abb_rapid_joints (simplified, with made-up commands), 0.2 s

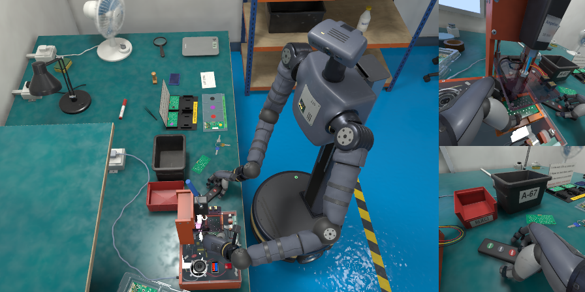R joints 16 -1 -55 83 -36 -85 131, 510 9 16, 51 25 -82, 45 -89 0, 37, tips 15 11 124, 15 83 126, 7 43 74, -10 40 66, -21 39 60. L joints 37 42 -40 63 111 -58 -19, 584 231 113, -26 -70 -66, -94 34 0, 20, tips 15 -23 124, 16 -69 125, 7 -45 62, -10 -43 56, -22 -42 51. Torso joints 738. Base. Camera 758 838 1542, -19 -56 -81, -95 32 0
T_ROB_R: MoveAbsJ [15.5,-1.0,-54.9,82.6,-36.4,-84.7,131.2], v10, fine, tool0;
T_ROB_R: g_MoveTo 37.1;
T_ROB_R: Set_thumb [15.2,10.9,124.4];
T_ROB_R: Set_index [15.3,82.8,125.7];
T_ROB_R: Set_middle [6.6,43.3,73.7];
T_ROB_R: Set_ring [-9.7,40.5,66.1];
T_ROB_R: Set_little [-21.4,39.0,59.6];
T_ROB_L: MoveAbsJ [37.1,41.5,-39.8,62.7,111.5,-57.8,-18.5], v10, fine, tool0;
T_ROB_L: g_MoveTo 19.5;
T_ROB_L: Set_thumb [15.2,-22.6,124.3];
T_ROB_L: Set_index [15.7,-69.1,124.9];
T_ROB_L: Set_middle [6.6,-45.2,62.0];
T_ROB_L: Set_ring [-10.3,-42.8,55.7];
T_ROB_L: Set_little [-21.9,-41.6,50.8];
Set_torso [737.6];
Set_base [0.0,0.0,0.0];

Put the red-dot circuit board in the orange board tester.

T_ROB_R: g_MoveTo 36.5;
T_ROB_R: Set_thumb [15.3,11.1,124.3];
T_ROB_R: Set_index [15.4,82.3,125.8];
T_ROB_R: Set_middle [6.7,43.5,73.4];
T_ROB_R: Set_ring [-9.8,40.4,65.3];
T_ROB_R: Set_little [-21.1,39.2,59.0];
T_ROB_L: MoveAbsJ [36.8,41.5,-39.5,62.7,111.6,-57.6,-19.3], v10, fine, tool0;
T_ROB_L: g_MoveTo 4.9;
T_ROB_L: Set_thumb [15.2,-30.2,122.9];
T_ROB_L: Set_index [16.2,-61.9,123.6];
T_ROB_L: Set_middle [6.5,-45.2,61.9];
T_ROB_L: Set_ring [-10.2,-42.9,56.0];
T_ROB_L: Set_little [-21.3,-41.2,51.4];
